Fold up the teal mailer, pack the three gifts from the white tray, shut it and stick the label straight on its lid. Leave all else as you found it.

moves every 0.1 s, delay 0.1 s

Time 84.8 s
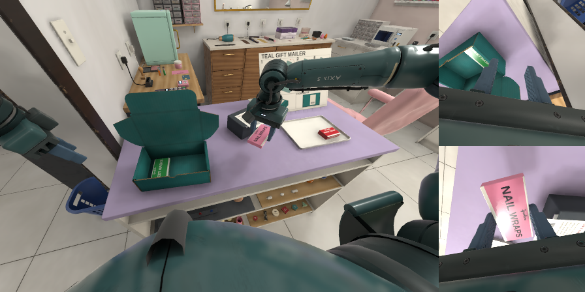C546 R533588346508599512414500552053e594516313 L409570311510596527418492557044e368525231 E486546

R448497465499482501500e466489515
R449498473500482500500
R450499483500483500500
R445500493499481501500
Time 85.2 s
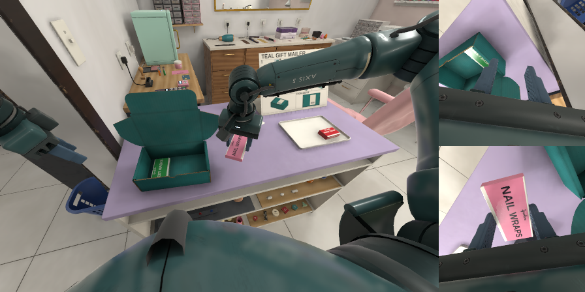C546 R514587334505599514405500530053e582513318 L409570311510596527418492557044e368525231 E486546

R440501499499479501500
R439503501500478500500
R443504502500480501500e450506506 L500500500
R460510502500486501500
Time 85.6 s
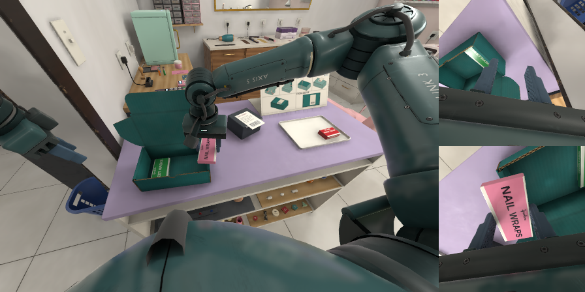C546 R489587333501599513400501500053e560514324 L409570311510596527418492557044e368525231 E486546

R477519502501491501500
R489536503
R496548502
R499546501
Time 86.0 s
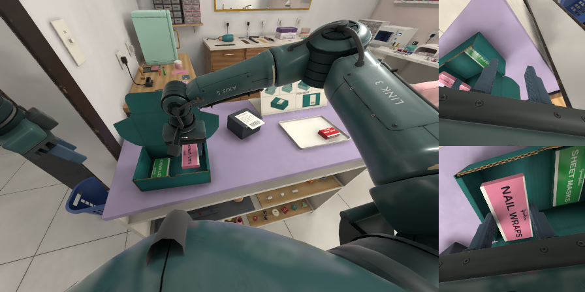C546 R476599334498599514401500485053e547523326 L409570311510596527418492557044e368525231 E486546

R500535501500500500510
R500519501500500500508
hold
hold
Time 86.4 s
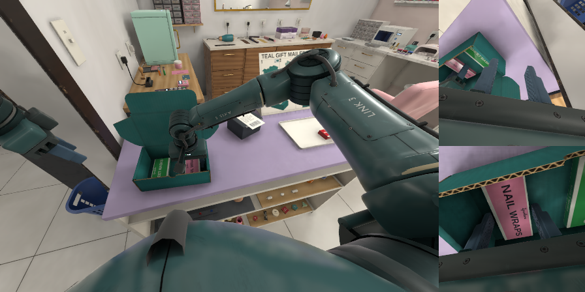C546 R476612334498599514401500485061e546529327 L409570311510596527418492557044e368525231 E486546

hold
hold
R501476500
R501452499
R502445498e511470495
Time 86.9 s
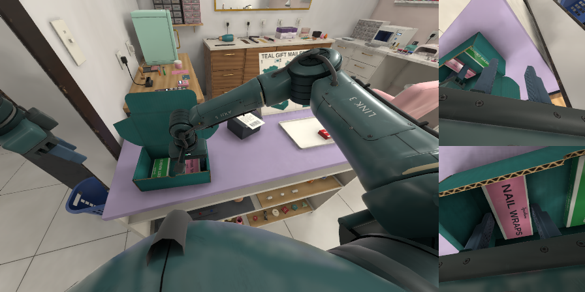C546 R476605334498599514401500485061e548523326 L409570311510596527418492557044e368525231 E486546

R505454498499501500500e510473494
R513469499497508500500
R522482499495517501500
R535493499492526502500
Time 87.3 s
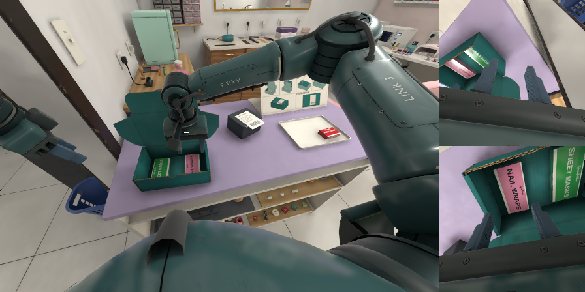C546 R479588333498599512400499490061e552516324 L409570311510596527418492557044e368525231 E486546

R546498499490532503500
R552500499489535503500
R552500499488536503529
R552501501489536503500e554505483
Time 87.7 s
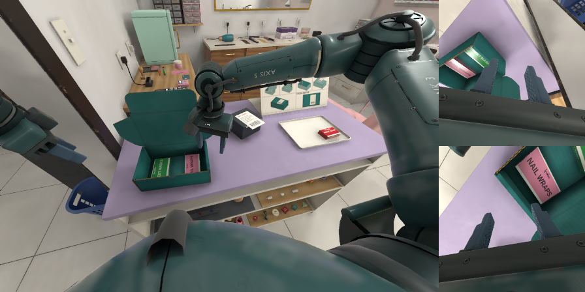C546 R500586333495600498409497541062e577517321 L409570311510596527418492557044e368525231 E486546

R553502506492535502500e553506479
R552503513496531501500e548507477
R552504519499528500500e543507475
R556505523500529500500e540510473
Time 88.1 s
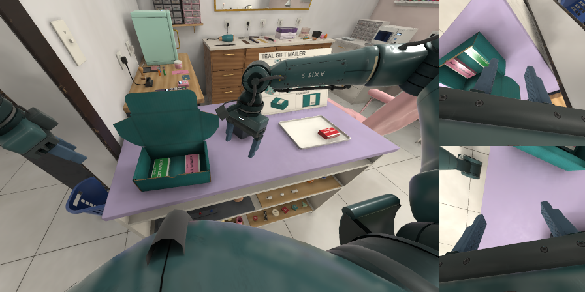C546 R520587335489599492436500577090e594519314 L409570311510596527418492557044e368525231 E486546

R559505525500531500500e538513471
R558505525500530499500e531512473
R555505524500528499500e524509476
R556505524500529499500
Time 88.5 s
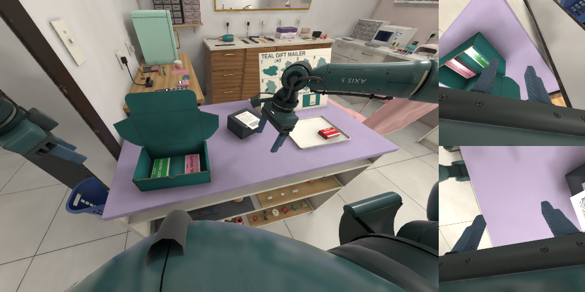C546 R544589345486599497476500597090e610524302 L409570311510596527418492557044e367525231 E486546

R559505525500531500500
R558505524500530500500
R555504523500528499500
R556504524501529499500
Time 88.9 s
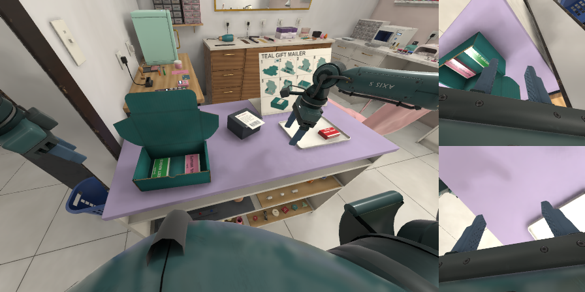C546 R569592355485599502521501598090e619529293 L409570311510596527418492557044e368525231 E486546

R559505525501531499500
R558506524500530500500e501500498
R555505523500528500500
R556504524501529499500
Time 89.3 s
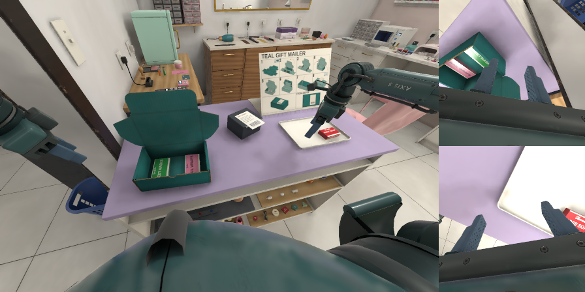C546 R595594365488599508561501579090e621531290 L409570311510596527418492557044e368525231 E486546

R559506525500531499500
R556506524500529500500
R549505522501525500500
R530502514501516499500
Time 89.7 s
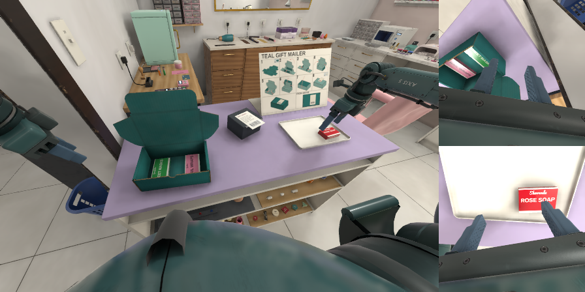C546 R620596375493599512589501545090e617531295 L409570311510596527418492557044e368525231 E486546

hold
R500499502
R499500501
R499504501
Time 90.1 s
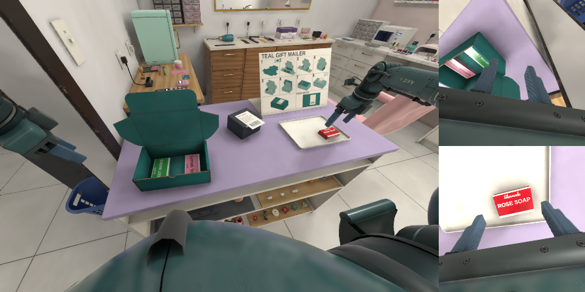C546 R628597379495599513595500532090e614532299 L409570311510596527418492557044e368525231 E486546

R500518501
R501533501500499500500
R501535500
R500528500
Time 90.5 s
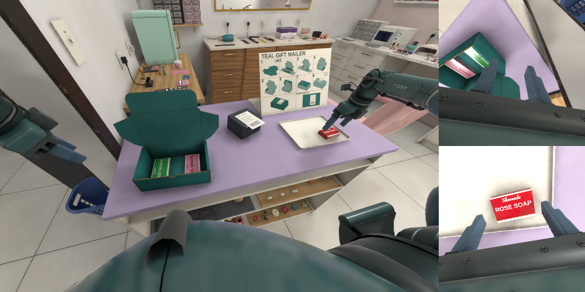C546 R628606379496599513595500533090e613536301 L409570311510596527418492557044e368525231 E486546

R499515500
hold
R500500500
R500500500500500500460
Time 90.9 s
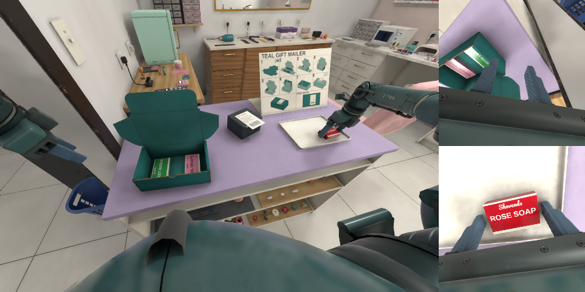C546 R628612379496599513594500533090e613538301 L409570311510596527418492557044e368525231 E486546

R500500500500500500460
R500500500500500500460
R500500500500500500460
R500500500500500500490
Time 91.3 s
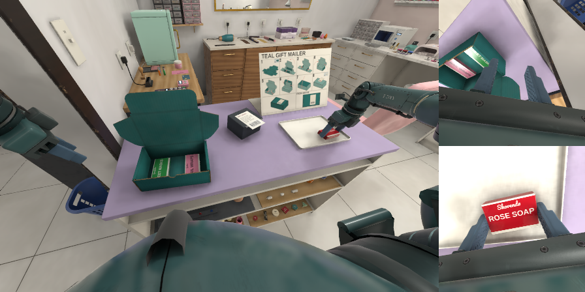C546 R628612379496599513594500533074e613538301 L409570311510596527418492557044e368525231 E486546

R500500500500500500490
R500500500500500500490
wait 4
R500476500e502488499
R500454500
R495454498500499500500
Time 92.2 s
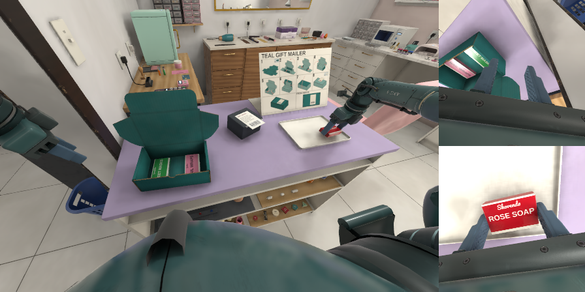C546 R628605379496599514595500533074e613536301 L409570311510596527418492557044e367525231 E486546

R489469495500498500500
R477483490500494500500
R464490485500491500500
R451493480500488500500
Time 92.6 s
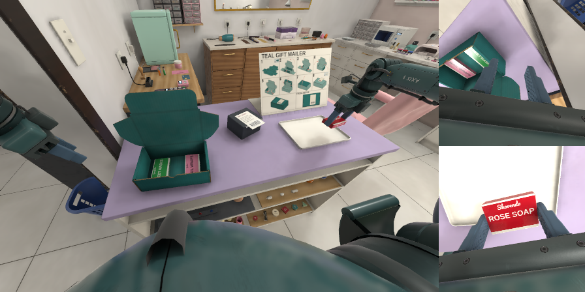C546 R620593376495599513592500539074e617530295 L409570311510596527418492557044e368525231 E486546

R442495476499486500500
R439496475499485500500
R439496475500485501500e503497494
R442497476500486501500
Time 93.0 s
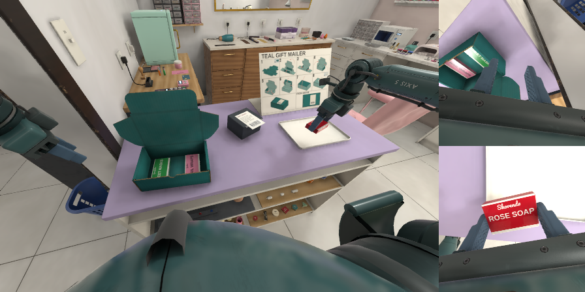C546 R592591364492599512581499559074e622530288 L409570311510596527418492557044e368525231 E486546

R444497477499486501500
R442497476499486500500
R439497475499485500500
R441497476500486501500e488489516
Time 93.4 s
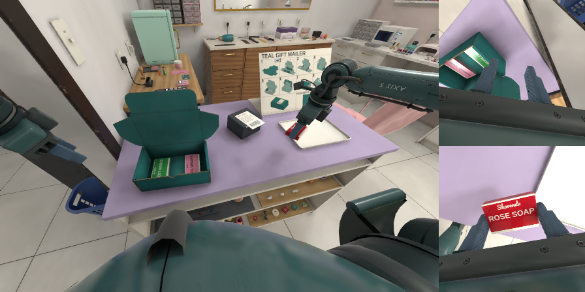C546 R570590355491599510569499573074e620529290 L409570311510596527418492557044e368525231 E486546

R444497477500487501500e484486519
R442496476500486501500
R440497475499485500500
R442497476499486500500
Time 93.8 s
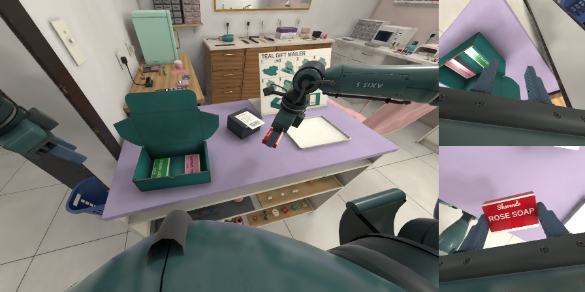C546 R542588344489599507549499587074e611522301 L409570311510596527418492557044e368525231 E486546

R445497478500487501500e468485526
R443497477500486501500e463484526
R440496477500485501500e456486527
R440498483499486501500e450491527
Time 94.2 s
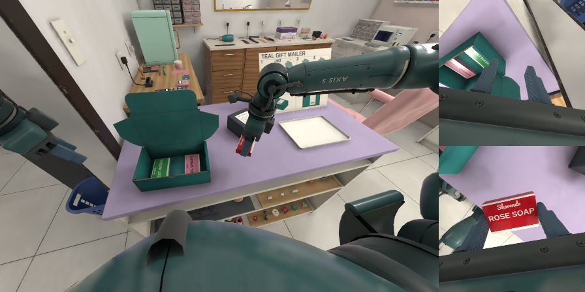C546 R517587334487599505530499595074e594516313 L409570311510596527418492557044e368525231 E486546

R440499490499486501500e448493524
R438501494500485501500
R436501496500485500500
R436501497500485501500
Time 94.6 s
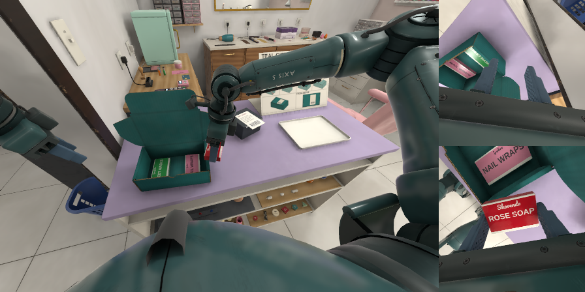C546 R490587331487599501508500600074e569514322 L409570311510596527418492557044e368525231 E486546

R439501497500485501500
R446503498500486501500
R455507499500488501500
R470516501501493501500
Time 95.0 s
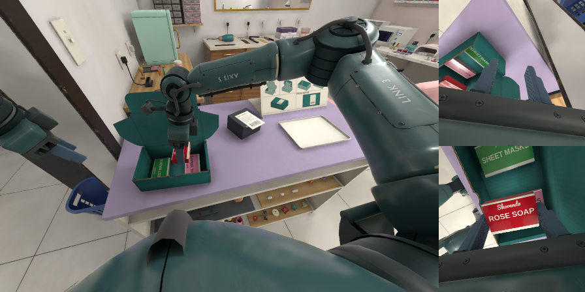C546 R469588330487599498490501599074e551518325 L409570311510596527418492557044e368525231 E486546

R485526502e483513501
R494538503e490517502
R498544503500500500500e492520502
R500529502e497516502
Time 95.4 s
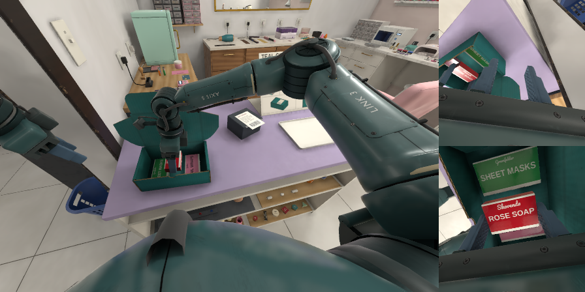C546 R462602330486599498485500599074e541524325 L409570311510596527418492557044e368525231 E486546

R501509501e499507501
R501500500e501499500
hold
hold
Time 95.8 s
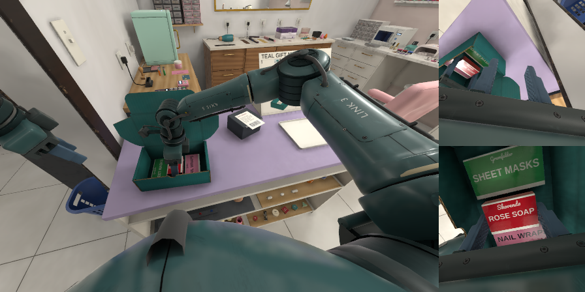C546 R462607330486599498485500599074e540528326 L409571311510596527418492557044e368525231 E486546

R500510500
R501519500500500500510
R501515500500500500508
hold
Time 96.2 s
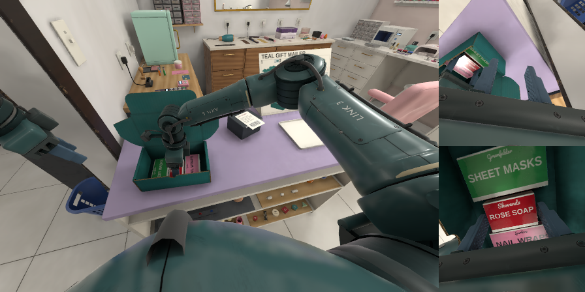C546 R463612330487599498485500599082e540531326 L409571311510596527418492557044e368525231 E486546

hold
hold
hold
R500477499 L501499503501495498500
R501453498 L502497507502490495500
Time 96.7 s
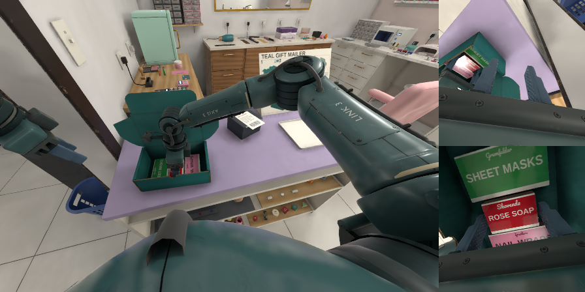C546 R463608330486599498485500599082e540529326 L409570311510595528416493554044e368525231 E486546

R502445497 L503496508503489494500
R505451498500500500462 L503497507502490494500
R513458502500500499500 L503498507502489494500
R523463506501500498500 L503497508502488494500
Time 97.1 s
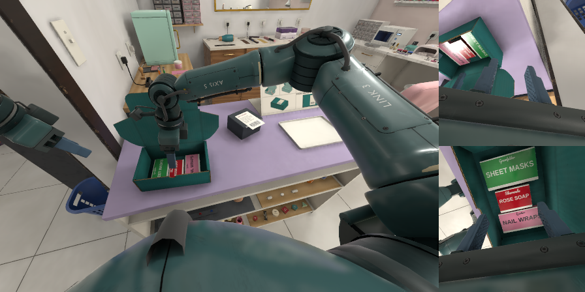C546 R464589329486599499485499599074e544520325 L410569315513594533409498542044e368525231 E486546

R533464509502500498500e530476494 L503497508503488494500
R540462511503500498500e536476492 L502497508503489494460e501497499
R543461512503500497500 L502497508502489494460
R543461512503500497500 L502497508502488494460
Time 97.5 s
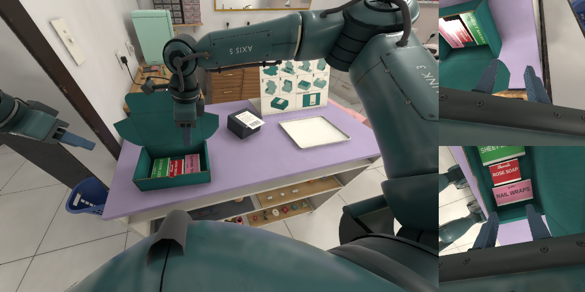C546 R479572333488599502486496599044e557510322 L411568318515591539403505525037e368525231 E486546

R536466512503500497500 L502498508502489494467
R527473513 L502498507503490494500
R514484520500500497500 L501498507503489494500
R503492527498500495500 L501499508502489494500
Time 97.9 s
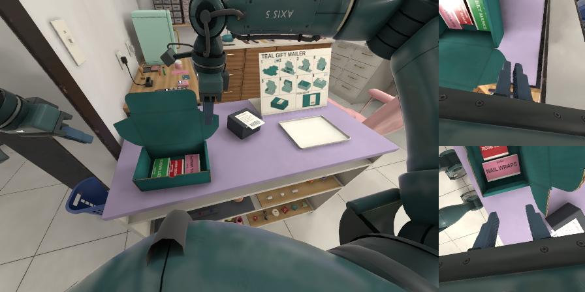C546 R493558340492600505485494599044e569505319 L412567322516588546401515507000e368525231 E486546

R493498534496500494500 L500499508502489494500
R487501537496500495500 L500499508502488494500
R481503525498500497500 L500499508502489494500
R475504512500500498500 L501499509503491495500
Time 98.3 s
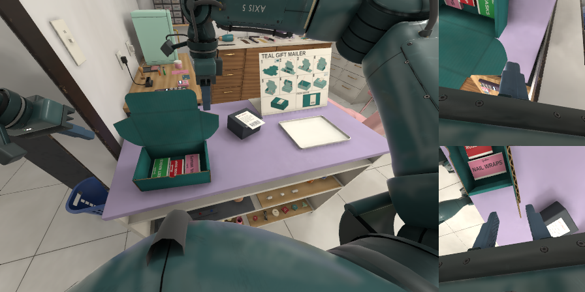C546 R489557354499600500485500599044e556507321 L413566325515585551403524490000e368525232 E486546

R462507501 L500499512503494497500
R453508494500500500460 L500500516503497499500
R467506493500500500460e470501496 L498502519504499501500
R489502494501500500460 L497503519504499501500
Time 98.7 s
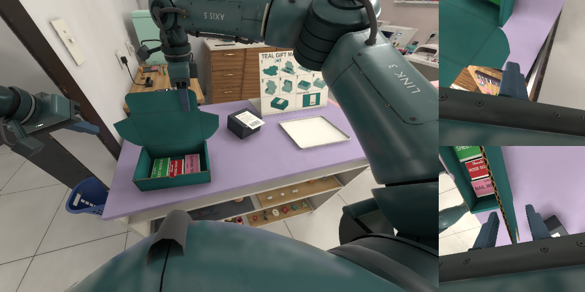C546 R473560353501600499485501599035e540509321 L412567332514582556405526486000e369525236 E486546

R501499495501501501465 L497504519504499501500
R502499495 L496505518504499500500
R500500497 L497504511
hold
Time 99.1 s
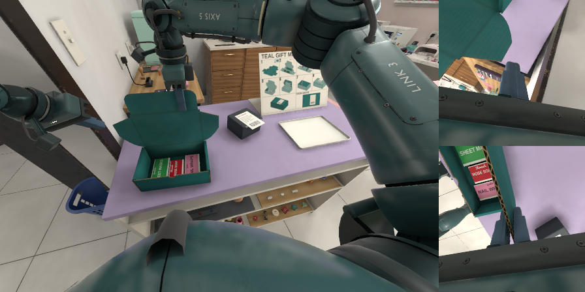C546 R473560351500600500486500599003e541508320 L411568338513579560405526486000e369525239 E486546

hold
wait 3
L500499501
hold
L500499500
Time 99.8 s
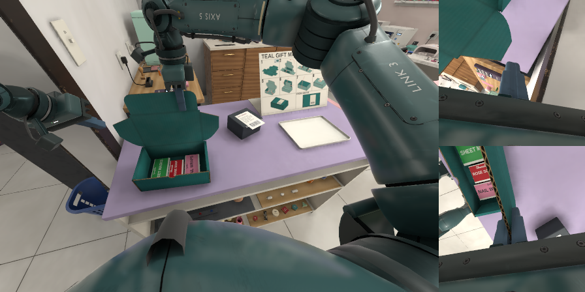C546 R473560351500600500485500599002e541508321 L411568339513579560405526486000e369525240 E486546

hold
hold
L499504516501500500500e504496512
L499507530
L503507529
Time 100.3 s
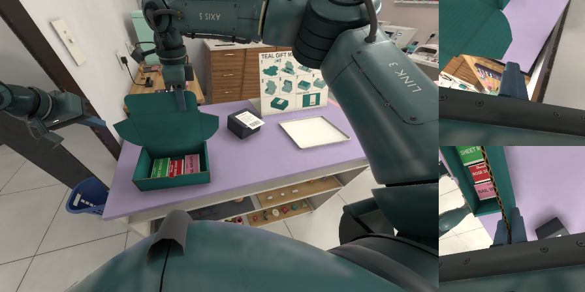C546 R473560351500600500486500599002e541508321 L410569342513579561405526486000e370525242 E486546

L508505521501500500500
R500500500500500500500 L517503516
L523502512
L514501500
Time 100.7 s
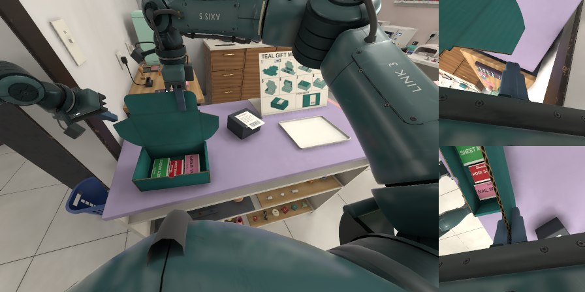C546 R473560351500600500485500599002e541508321 L414571352513578561404526486000e373524251 E486546

L501500485
L495499473499501502500e492497479
L498498468497501504500
L507498467496501505500
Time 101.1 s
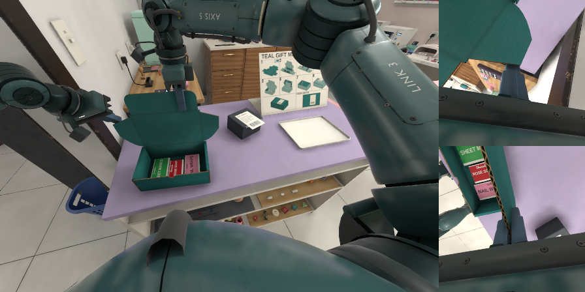C546 R473560351500600500486500599002e541508321 L417571347512579561404525487000e373523249 E486546

L516500468495501506500
L528501475494501505500
L536501483494501504500
L537502493495501502500
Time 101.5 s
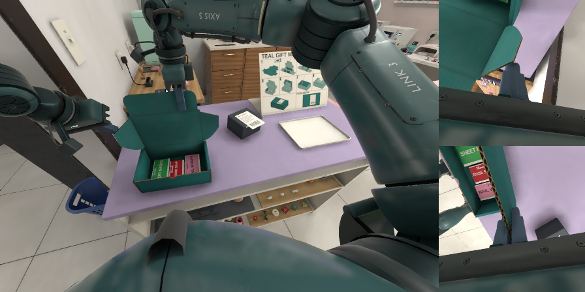C546 R473560351500600500484500599002e541508321 L425570333506584554402516486000e373519249 E486546

L532502501e515488525
L528502509
L525502516499501499500
L519504521
